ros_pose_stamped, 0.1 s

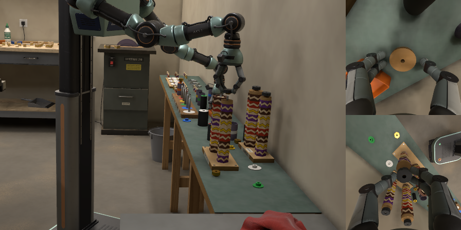R 677 -194 295, 0 0 -100, -98 20 -1, 25, tips 0 -21 145, 12 21 146, -12 21 146. L 396 627 16, 0 -1 -100, 25 97 -1, 73, tips 0 45 146, 12 -45 146, -12 -45 146. Base. Camera 1111 -1780 594, -37 90 -24, 92 39 5
right_pose: {position: {x: 0.6771, y: -0.1935, z: 0.2951}, orientation: {x: -0.631, y: 0.776, z: -0.003, w: 0.000}}
right_gripper: {position: 0.0251}
right_thumb: {thumb_x: 0.0000, thumb_y: -0.0212, thumb_z: 0.1449}
right_index: {index_x: 0.0115, index_y: 0.0208, index_z: 0.1462}
right_middle: {middle_x: -0.0115, middle_y: 0.0211, middle_z: 0.1462}
left_pose: {position: {x: 0.3956, y: 0.6273, z: 0.0162}, orientation: {x: 0.124, y: 0.992, z: -0.003, w: 0.001}}
left_gripper: {position: 0.0726}
left_thumb: {thumb_x: 0.0000, thumb_y: 0.0451, thumb_z: 0.1458}
left_index: {index_x: 0.0115, index_y: -0.0446, index_z: 0.1464}
left_middle: {middle_x: -0.0115, middle_y: -0.0446, middle_z: 0.1464}
base: {forward: 0.0000, left: 0.0000, turn_left: 0.000}

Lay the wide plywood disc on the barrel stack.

right_pose: {position: {x: 0.6771, y: -0.1941, z: 0.2931}, orientation: {x: -0.631, y: 0.776, z: -0.003, w: 0.000}}
right_gripper: {position: 0.0098}
right_thumb: {thumb_x: 0.0000, thumb_y: -0.0131, thumb_z: 0.1420}
right_index: {index_x: 0.0115, index_y: 0.0138, index_z: 0.1442}
right_middle: {middle_x: -0.0115, middle_y: 0.0132, middle_z: 0.1441}
left_pose: {position: {x: 0.3954, y: 0.6277, z: 0.0145}, orientation: {x: 0.123, y: 0.992, z: -0.003, w: 0.001}}
left_gripper: {position: 0.0638}
left_thumb: {thumb_x: 0.0000, thumb_y: 0.0371, thumb_z: 0.1458}
left_index: {index_x: 0.0115, index_y: -0.0356, index_z: 0.1464}
left_middle: {middle_x: -0.0115, middle_y: -0.0356, middle_z: 0.1464}
base: {forward: 0.0001, left: -0.0002, turn_left: 0.000}
